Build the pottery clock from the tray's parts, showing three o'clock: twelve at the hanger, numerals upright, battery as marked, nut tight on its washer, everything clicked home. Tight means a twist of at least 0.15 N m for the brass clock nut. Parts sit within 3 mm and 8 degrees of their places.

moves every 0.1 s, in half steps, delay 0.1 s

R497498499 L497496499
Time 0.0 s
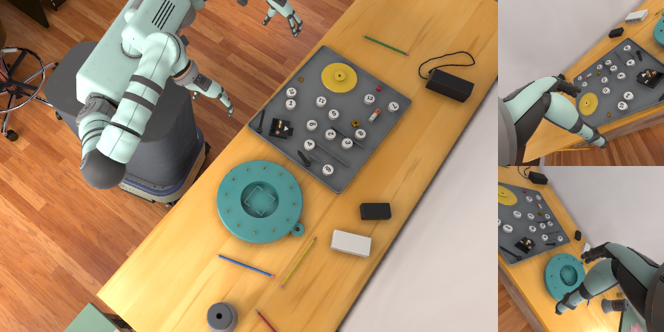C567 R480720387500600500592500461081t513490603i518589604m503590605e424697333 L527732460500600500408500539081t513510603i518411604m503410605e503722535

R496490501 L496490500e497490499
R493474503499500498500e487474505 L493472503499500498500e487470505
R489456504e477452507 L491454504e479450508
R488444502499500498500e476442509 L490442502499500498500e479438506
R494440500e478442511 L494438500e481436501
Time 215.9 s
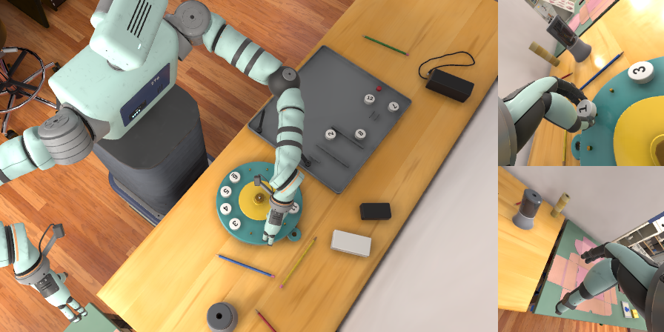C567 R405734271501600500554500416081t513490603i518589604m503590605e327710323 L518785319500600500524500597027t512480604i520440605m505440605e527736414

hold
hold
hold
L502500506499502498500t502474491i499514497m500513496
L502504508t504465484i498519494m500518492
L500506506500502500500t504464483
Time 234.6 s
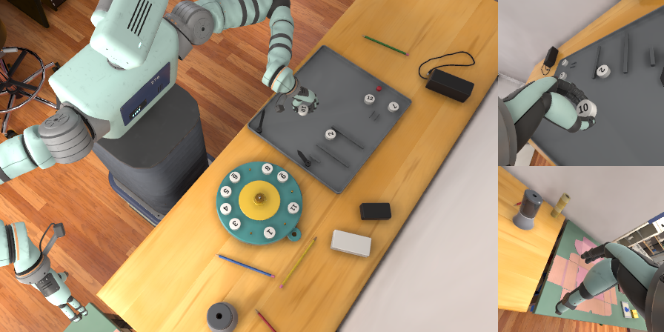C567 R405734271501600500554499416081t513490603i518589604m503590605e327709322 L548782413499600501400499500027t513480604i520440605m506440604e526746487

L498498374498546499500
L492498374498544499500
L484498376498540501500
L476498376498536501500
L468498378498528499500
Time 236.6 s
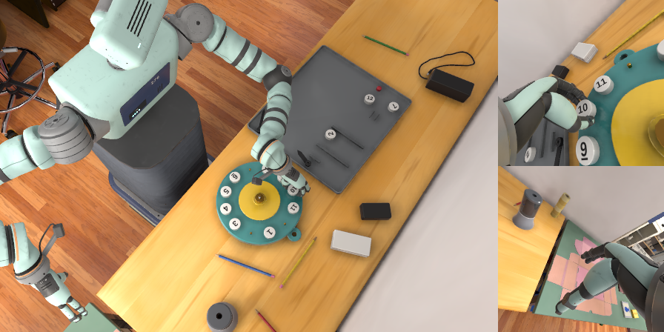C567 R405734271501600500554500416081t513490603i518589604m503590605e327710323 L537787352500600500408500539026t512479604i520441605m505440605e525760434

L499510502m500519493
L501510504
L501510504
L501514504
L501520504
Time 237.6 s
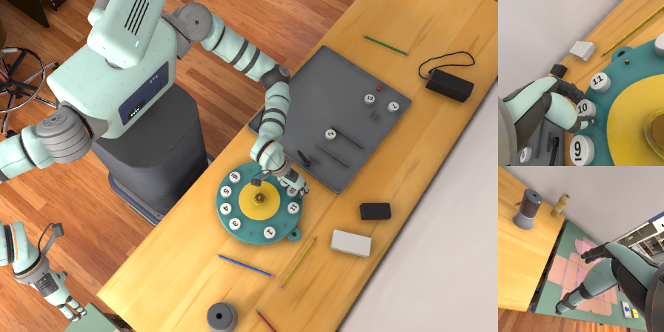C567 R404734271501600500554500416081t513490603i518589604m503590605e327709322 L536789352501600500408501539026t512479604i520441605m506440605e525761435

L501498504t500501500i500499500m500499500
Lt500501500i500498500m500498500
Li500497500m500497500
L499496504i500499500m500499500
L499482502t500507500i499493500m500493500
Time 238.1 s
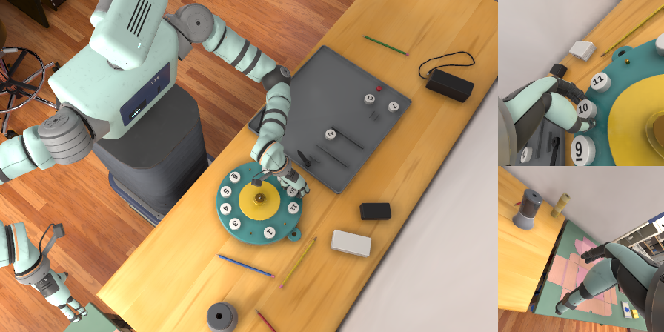C567 R405734271501600500554499416081t513490603i518589604m503590605e327710322 L537789352500600500408500539032t512483604i521438605m506438605e525761435

L501470502i499493500m500494500
L504468507500510500500t500505500i500495500m500497500
L509474516500524500500i500500499
L516484529498542501500t501499500i500502500
L523494539498560501500
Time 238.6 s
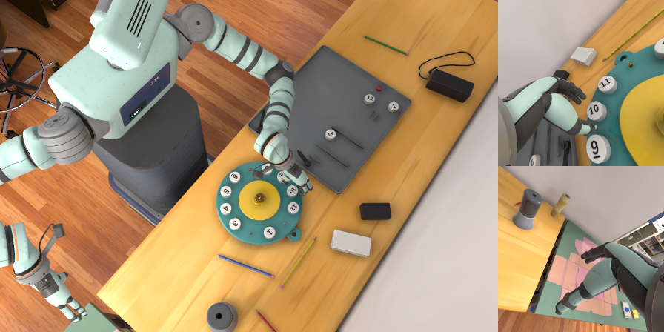C567 R405734271501600500554500416081t513490603i518589604m503590605e327710323 L539783355500600500416500555042t512488604i520434605m506433605e528757441

L531498554500574500500
L538498562500582500500
L544498569501584502500
L547498572501584502500
L549498573498584501500
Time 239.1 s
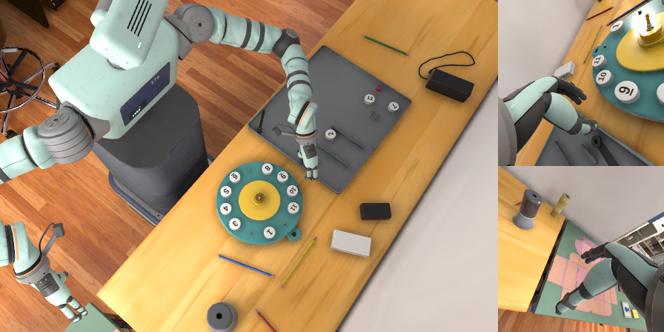C567 R405734271501600500554499416081t513490603i518589604m503590605e327710323 L550783374500600501485499599041t513487604i520434605m506434605e532750465

L549498573498584501500e499488527
L547498572500586500500e502494501
L545496571500586500500
L545496571500586500500
L544498569502586499500
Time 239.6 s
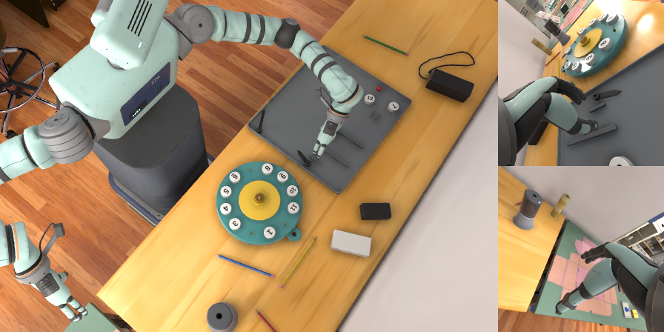C567 R405734271501600500554499416081t513490603i518589604m503590605e327710322 L562783391500600499554501584041t513487604i520434605m506434605e533746466

L538498562502582499500
L531498552502578499500
L523500539502564499500
L516504527503546497500
L507510517503526497500
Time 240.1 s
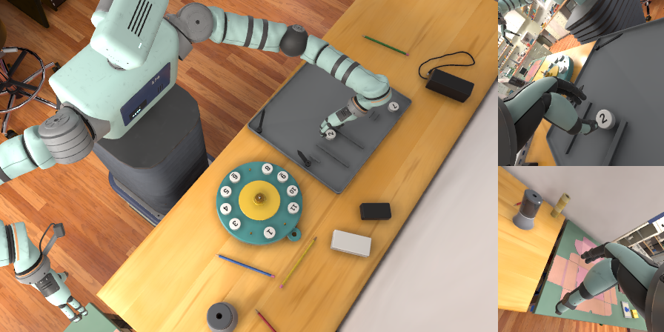C567 R405734271501600500554499416081t513490603i518589604m503590605e327710323 L571784403499600499594501535041t513487604i520434605m506434605e537739453

L500514508502510499500
L499510504
L499502502502502499500
hold
hold
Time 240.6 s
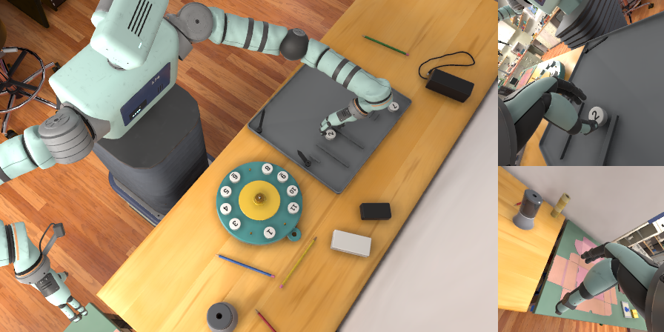C567 R405734271501600500554499416081t513490603i518589604m503590605e327710323 L571786404499600500595501530041t513487604i520434605m506434605e537740451

hold
hold
L501500502499508498500
L501504502499516498500
L501518502500514500500
L499532502500510500500
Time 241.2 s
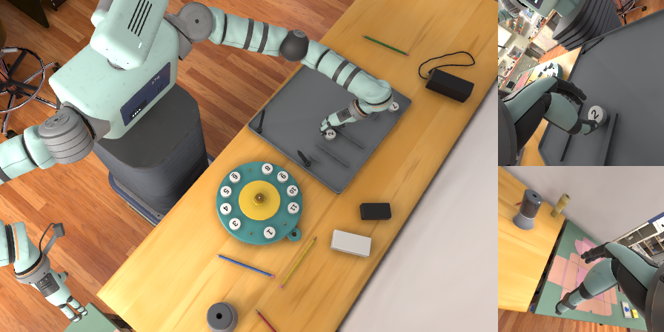C567 R405734271501600500554499416081t513490603i518589604m503590605e327710323 L571788404500600500597500523041t513487604i520434605m506434605e536740448

L498532501
L499522502t500497500i500503500m500503500
L499512502t500492500i500509500m500508500
L499506502t500498500i500501500m500501500
Lt500492499i500503499m500503499
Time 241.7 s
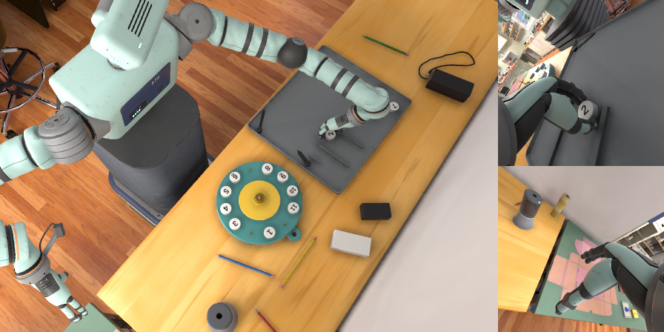C567 R405734271501600500554499416081t513490603i518589604m503590605e327710323 L572795404500600500598500520032t513483604i520439606m506438605e535743445

Lt500501500i500501500m500504500
Li500501500
Lt500497500i500501500m500501500
Lt501487498i500504499m500502499
Lt501484497i499505499m500503498
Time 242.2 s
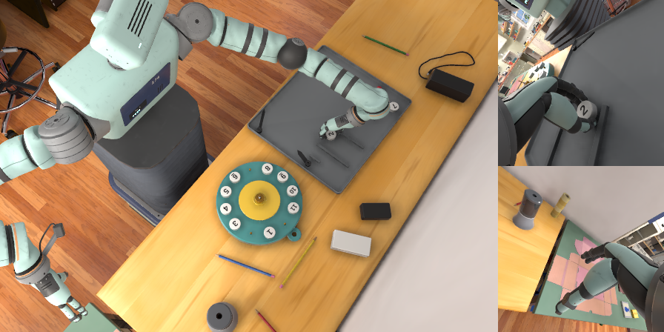C567 R405734271501600500554499416081t513490603i518589604m503590605e327710323 L572795404500600500598500520030t513483604i520440605m506440605e535743445

Lt500489498
L496496501t500489497i499506498m499505498
hold
Lt501487497i500508499m500507499
Lm500507498
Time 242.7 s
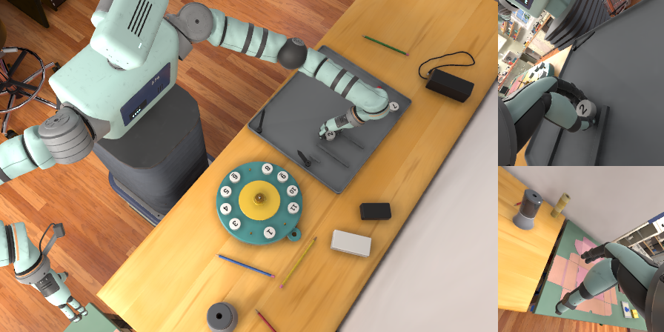C567 R405734271501600500554499416081t513490603i518589604m503590605e327710323 L571795404500600500598500520028t513480604i520440605m505439605e535743446

Lt501486497i499508499
L497488503m500507498
L497472503t502485496
L492450494500496500500t502484496i499508498m500507498
L480428479500488500500
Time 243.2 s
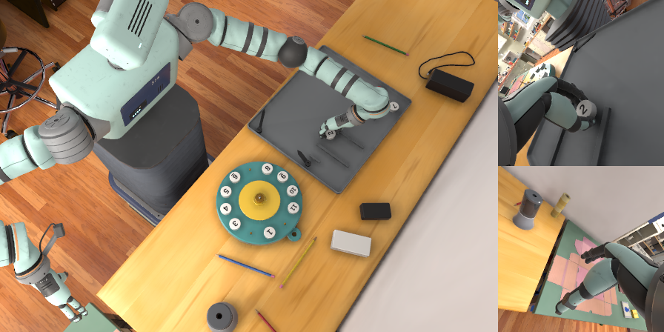C567 R405734271501600500554500416081t513490603i518589604m503590605e327710323 L571791404500600500598500521028t513480604i520441605m505440605e536741448

L464424460500474500500t501483496i499509498m500508498
L447436436498458501500t501482495
L433458417498444501500
L424480407499434502500
L421494402499426502500t502482495m499509497
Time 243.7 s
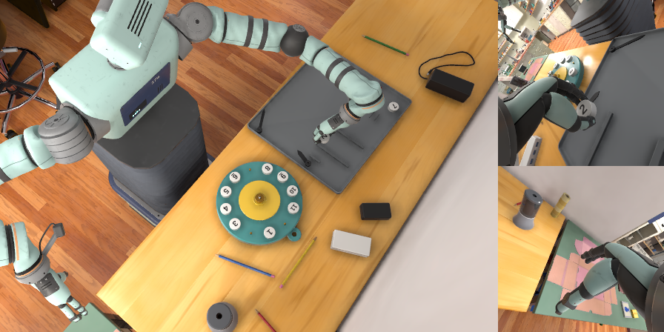C567 R405734271501600500554500416081t513490603i518589604m503590605e327710323 L558776387501600501584498554027t512480604i520441605m506440605e536741455

L420498400496424501500
L420496398496426499500e489534482
L420496400496426501500e491528467
L420496398496424501500e492518450
L420496398496424501500e489512430
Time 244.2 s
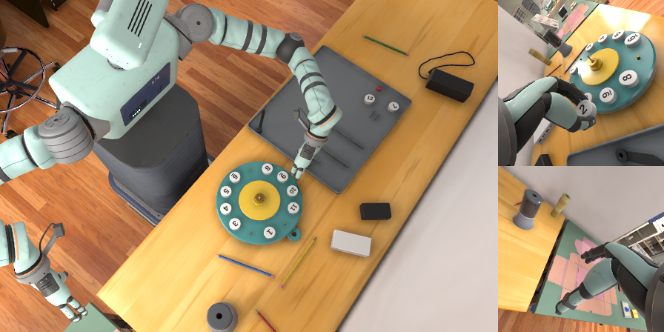C567 R405734271501600500554500416081t513490603i518589604m503590605e327710323 L535776357500600502522498598027t513480604i520441605m505440605e534748449

L418496398496426499500e484508411
L418496398498426499500e474506391
L420498400498428499500
L423500403498432499500
L431512415496442499500
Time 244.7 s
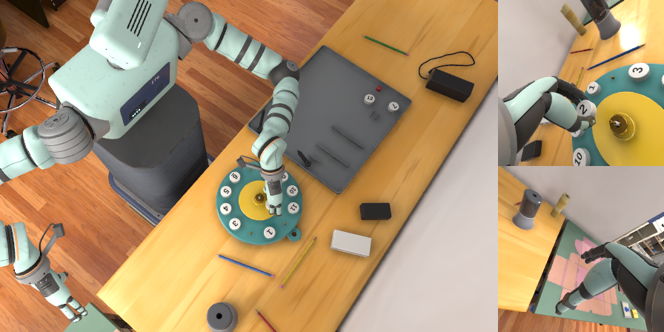C567 R405734271501600500554500416081t513490603i518589604m503590605e327709323 L515777332500600501461499592027t513480604i520441605m505440605e525748420

L447530436498458499500
L466536460498472499500
L483530482498486499500
L495518495
L498506501
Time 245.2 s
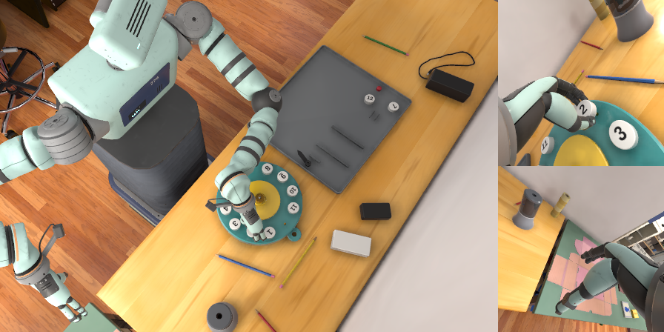C567 R405734271501600500554500416081t513490603i518589604m503590605e327709322 L505785319500600500436500577027t513480604i520441605m505440605e515751407

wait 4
L501496502
hold
L501496502
hold
L501496504
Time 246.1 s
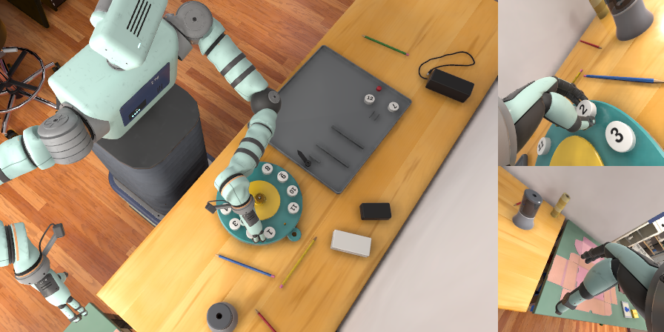C567 R405734271501600500554500416081t513490603i518589604m503590605e327709323 L505785319500600500436500577027t513480604i520441605m505440605e515751407

hold
Lt502477493i498512497m500510497
L497500505500502500500t504466485i498518494m500516493
L495502505500506500500t505462482i498520493m500518492
L497506505t505462481i497522492m500520492
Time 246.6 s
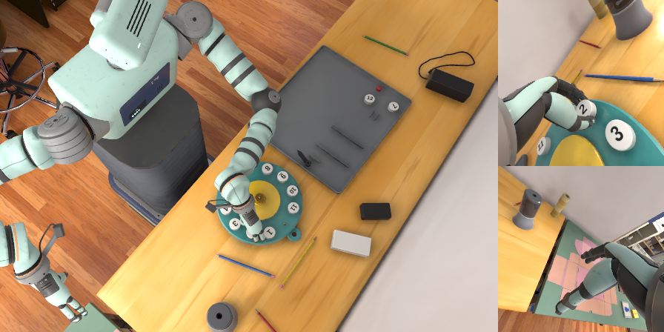C567 R405734271501600500554500416081t513490603i518589604m503590605e327709323 L505786319500600500438500578026t513479604i521441605m505440605e516752408

L499508504
L499508502
L499508502
L501508502
L501508502
